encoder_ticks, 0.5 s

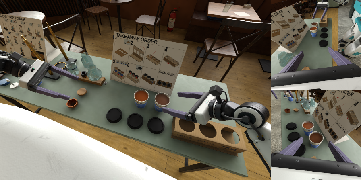R joints 26 34 -37 113 -117 62 -22, 470 -23 128, 31 71 -63, 92 -40 0, 113. L joints 22 103 -62 88 -9 66 -121, 340 443 161, 31 -76 -57, -93 -37 0, 110. Torso joints 374. Base. Head 23 52. Camera 140 29 576, 57 24 -78, 39 -92 0
2339,2430,1627,3328,712,2749,1794,113,2298,3221,1338,3045,1941,2802,668,110,374,0,0,2048,2308,2636

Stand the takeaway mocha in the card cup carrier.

2339,2429,1627,3328,711,2749,1795,113,2306,3238,1192,2898,2133,2812,603,110,374,0,0,2048,2306,2636
